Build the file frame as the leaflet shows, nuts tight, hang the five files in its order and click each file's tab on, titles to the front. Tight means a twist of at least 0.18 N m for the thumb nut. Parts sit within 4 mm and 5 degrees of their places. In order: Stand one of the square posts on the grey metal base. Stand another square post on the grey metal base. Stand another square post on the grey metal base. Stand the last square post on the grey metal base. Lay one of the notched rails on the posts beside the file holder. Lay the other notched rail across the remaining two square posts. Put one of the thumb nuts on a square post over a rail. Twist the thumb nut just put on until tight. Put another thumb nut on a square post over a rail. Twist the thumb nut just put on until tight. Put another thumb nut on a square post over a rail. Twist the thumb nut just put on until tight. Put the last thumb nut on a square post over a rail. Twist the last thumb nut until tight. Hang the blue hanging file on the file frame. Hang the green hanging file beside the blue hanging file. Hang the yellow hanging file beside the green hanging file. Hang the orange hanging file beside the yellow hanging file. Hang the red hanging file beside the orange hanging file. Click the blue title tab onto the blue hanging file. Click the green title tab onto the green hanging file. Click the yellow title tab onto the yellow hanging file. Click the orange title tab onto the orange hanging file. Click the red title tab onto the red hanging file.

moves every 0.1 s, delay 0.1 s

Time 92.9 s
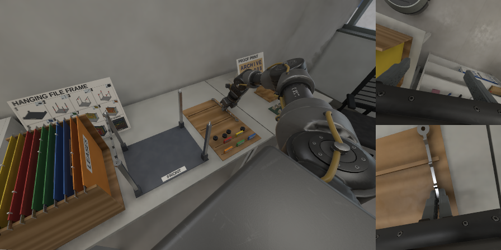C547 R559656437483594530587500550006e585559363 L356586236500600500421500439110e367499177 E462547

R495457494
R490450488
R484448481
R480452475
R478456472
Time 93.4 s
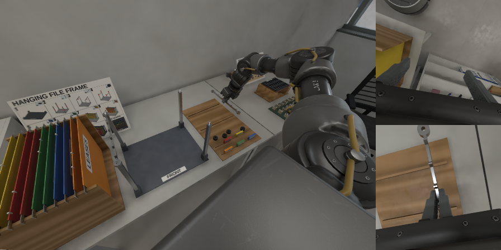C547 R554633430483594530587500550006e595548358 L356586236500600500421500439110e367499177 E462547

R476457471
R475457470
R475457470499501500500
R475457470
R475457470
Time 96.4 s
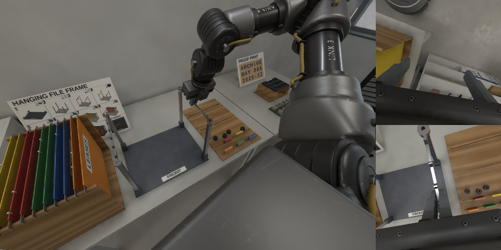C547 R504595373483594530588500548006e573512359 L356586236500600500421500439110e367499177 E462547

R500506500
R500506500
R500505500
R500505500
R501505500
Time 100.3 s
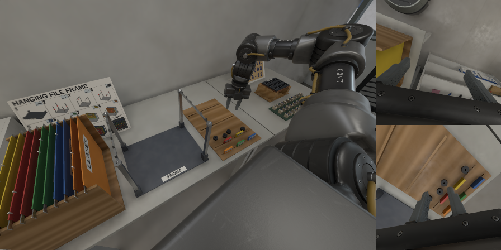C547 R560625396499600500599501485037e600538354 L356586236500600500421500439110e367499177 E462547

R541536494e525530486
R539534492e524525484
R533535492e519521487
R525535494e511516492
R515533497e503512498
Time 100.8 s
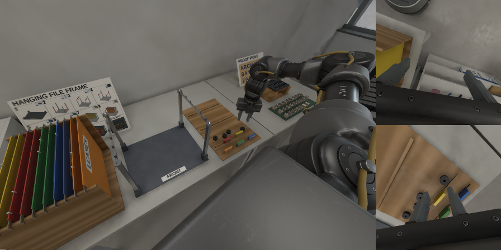C547 R577643393500600499598500483037e609549348 L356585236500600500421500439110e367499177 E462547

R506527499e498508501
R502517499e497506503
R500506499
hold
hold
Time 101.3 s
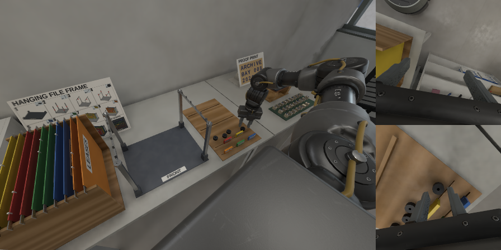C547 R579651393500600500599500483037e609552348 L356586236500600500421500439110e367499177 E462547

hold
R500507501
R500514501500499500500
R501514501
R500509501
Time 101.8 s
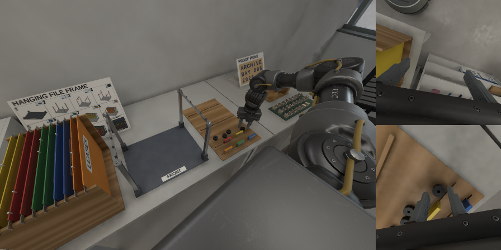C547 R579655393500600500599500484037e607553350 L356586236500600500421500439110e367499177 E462547

R500504500
R500502499
hold
hold
R500500500500500500464
hold
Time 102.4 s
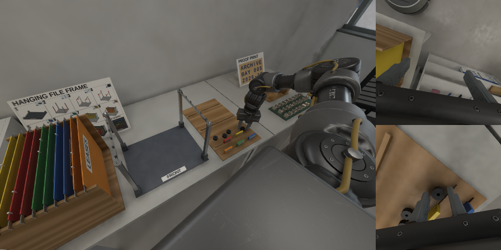C547 R579656393500600500599500484037e607553350 L356586236500600500421500439110e367499177 E462547

hold
hold
hold
hold
R499486500500499500500
R496470501500497500500
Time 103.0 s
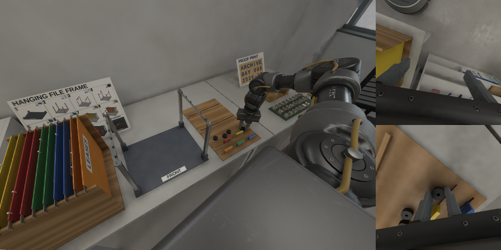C547 R580656393500600500599500484026e608553349 L356586236500600500421500439110e367499177 E462547

R488456503500491500500
R480452504500484500500
R469453507500476499500
R460457508500469499500
R456459506499465500500
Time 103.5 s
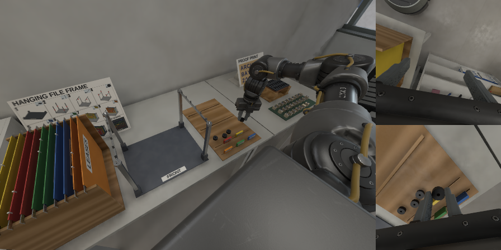C547 R570634395500600501600500510026e605547351 L356586236500600500421500439110e366499177 E462547

R457458502499463500500e474473516
R461456497500464500500e477469512
R463453492500464500500e478462508
R467455487499465500500e482461503
R468454484500465500500e482459500
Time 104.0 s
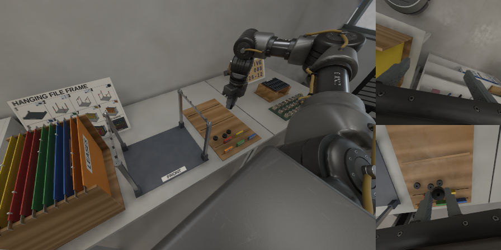C547 R548610394500600500569500572026e594531356 L356586236500600500421500439110e367499177 E462547

R469454482500465500500e482460498
R467455481499464500500e480458496
R465459478499463500500e477461496
R462464474499463500500e475461494
R459472469500462500500e474465494
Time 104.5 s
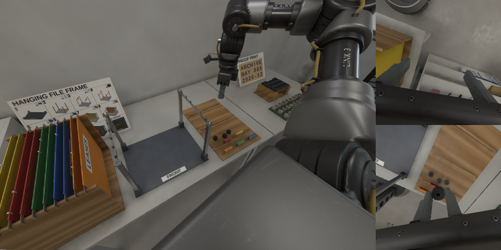C547 R533590384500600501519499598026e584511355 L356586236500600500421500439110e367499177 E462547

R457479465499462500500e473471496
R456488462499462500500e471479499
R456495462499464501500e469483500
R456499460499464501500
R455500459499464501500
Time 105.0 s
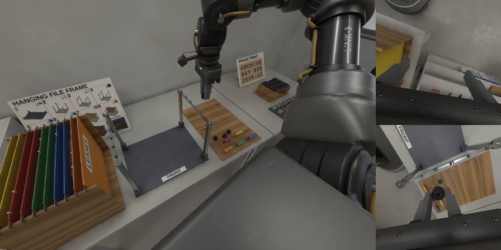C547 R511582367501600501455500589026e568499353 L356586236500600500421500439110e367499177 E462547

R456500460499465501500
R455500459499465501500
R455500459499465501500
R455501459499465500500
R455500459499465500500
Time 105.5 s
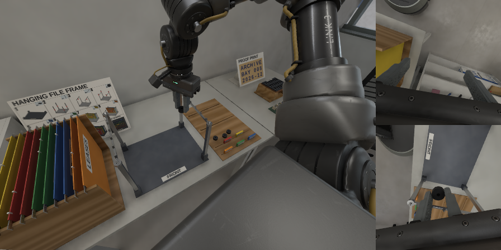C547 R489582346500600500411500546026e546493352 L356586236500600500421500439110e367499177 E462547

R455500460499465501500
R455500459499465501500
R456500459500465501500e450492481
R456500459500465501500e450492476
R457499460500465500500e453491471
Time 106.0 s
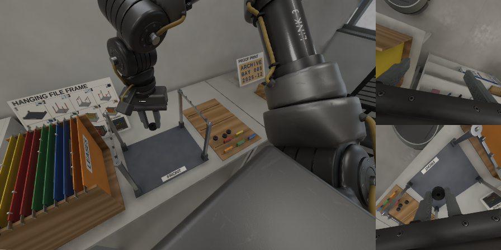C547 R467582326500600500401500486026e520489344 L356586236500600500421500439110e367499177 E462547

R457500460499465500500e454492468
R459500462499467501500
R468505470499474501500
R479510481500483501500
R491509492500492500500
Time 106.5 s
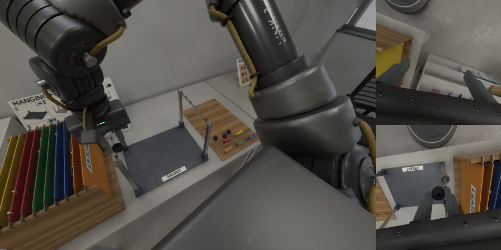C547 R447584308500600500424500435026e501488331 L356586236500600500421500439110e367499178 E462547

hold
hold
hold
hold
R500501500
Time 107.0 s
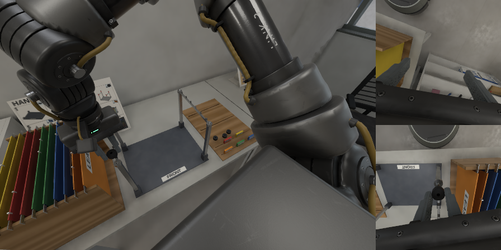C547 R446585307500600500425500434026e499489331 L356586236500600500421500439110e367499177 E462547

R500503499
R501505499
R502505499
R502505499
R501505498
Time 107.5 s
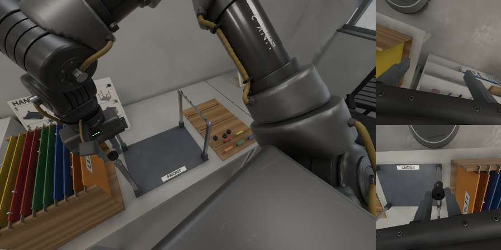C547 R446587306500600500425500434026e499490331 L356586236500600500421500439110e367499177 E462547

R501505498
R502505499
R502505499
R501505500
R500504500
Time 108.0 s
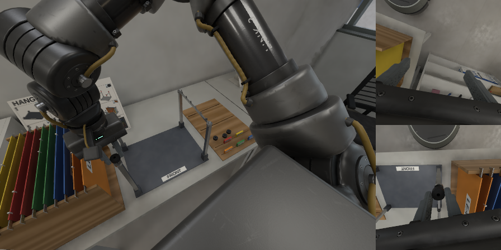C547 R447590306500600500425500434026e497491332 L356586236500600500421500439110e367499177 E462547

R500504500
R500504500
R500504500
R500503500
hold
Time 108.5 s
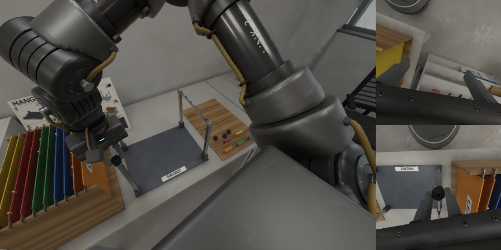C547 R447592306500600500425500434026e497492332 L356586236500600500421500439110e367499177 E462547

R500500500
hold
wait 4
R501500500500523500500
R501500500500545500500
R501500500500557500500
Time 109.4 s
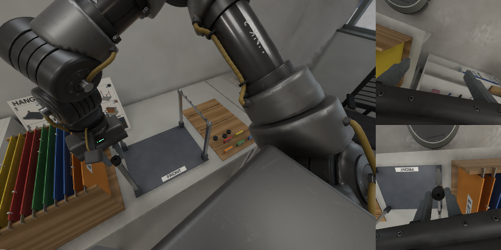C547 R447592306500600500409500458026e497494334 L356586236500600500421500439110e367499177 E462547

R500500500500558500500
R500500500500557500500e499505504
R500500500500558500500
R501500500500558500500
R500500500500559500500
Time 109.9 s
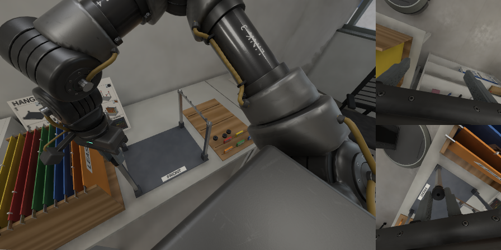C547 R447592306500600500411500546026e496497337 L356586236500600500421500439110e367499177 E462547

R500500500500558500500
R500500500500557500500
R500500500501558500500e498505503
R500500500500558500500
R500500500500559500500
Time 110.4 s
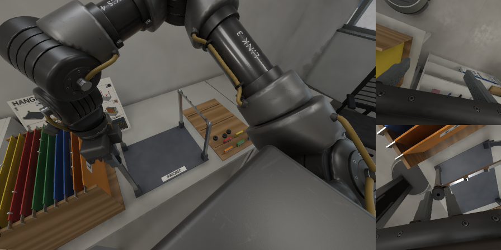C547 R447592306500600500493500600026e495501339 L356586236500600500421500439110e367499177 E462547

R501500500501558500500
R501500500501558500500e498505502
R500500500500558500500
R500500500500558500500e500499499
R500500500500557500500e501494496
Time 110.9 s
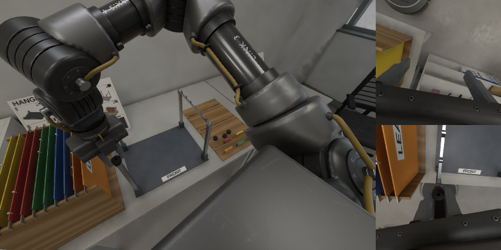C547 R447592306500600500587500550026e495504341 L356586236500600500421500439110e367499177 E462547

R501500500500558500500
R501500500500558500500
R500500500500558500500e499503501
R500500500500557500500e500494496
R500500500500558500500
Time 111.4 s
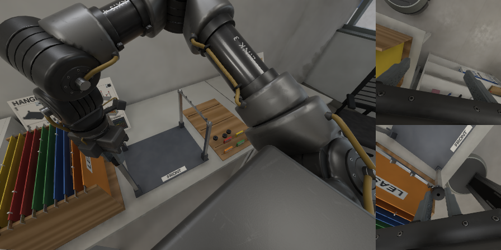C547 R447592306500600500592500462026e495503340 L356586236500600500421500439110e367499177 E462547

R500500500500558500500e499502501
R500500500500558500500
R500500500500558500500e501497498
R500500500500558500500e502495498
R501500500500555500500
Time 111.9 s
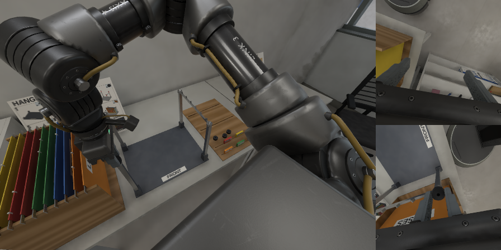C547 R447592306500600500516500401026e495503340 L356586236500600500421500439110e367499177 E462547

R500500500500536500500
R500500501500514500500
hold
hold
hold
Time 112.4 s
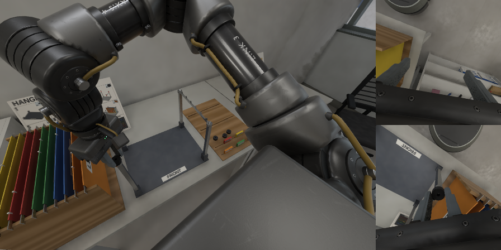C547 R447592306500600500475500403026e495504341 L356586236500600500421500439110e367499177 E462547

R500500500500477500515
R500500500500454500507e502492496
R500500500500442500500
R501500500500442500500
R501500500500442500500e502492495
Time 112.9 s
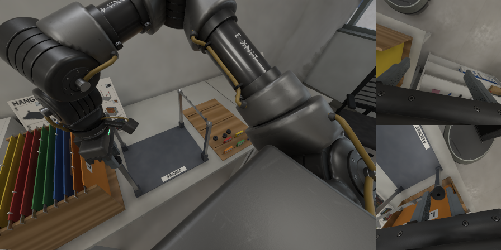C547 R447592306500600500543500410033e495502339 L356586236500600500421500439110e367499177 E462547

R500500500500441500500
R500500500500442500500
R500499500500441500500e502492495
R500500500500442500500
R500500500500441500500
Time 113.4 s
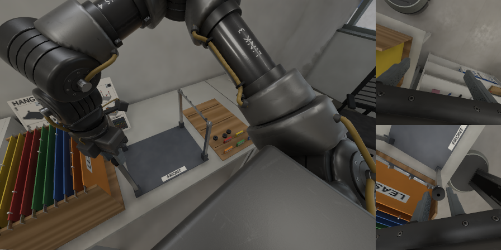C547 R447592306500600500600500501033e496498337 L356586236500600500421500439110e367499177 E462547

R500500500500441500500e502491494
R500499500500441500500
R501500500500441500500
R501500500499442500500e502492494
R500500500499441500500
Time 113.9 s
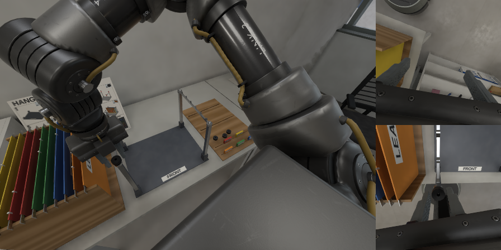C547 R447592306500600500558500581033e496494334 L356586236500600500421500439110e367499177 E462547

R500499500500442500500
R500499500500441501500
R500500500500441500500e501493493
R500500500500441500500
R500500500500441500500
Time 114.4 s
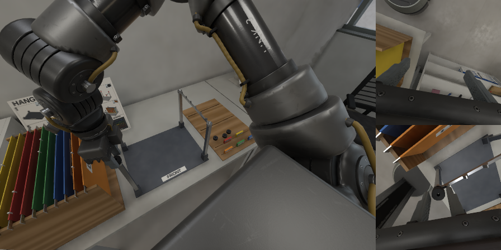C547 R447592306500600500451500587033e497490330 L356586236500600500421500439110e367499177 E462547

R500500500500441500500e501492492
R500500500500442500500
R501499500500441500500
R501500500499442500500e501493493
R500500500500441500500
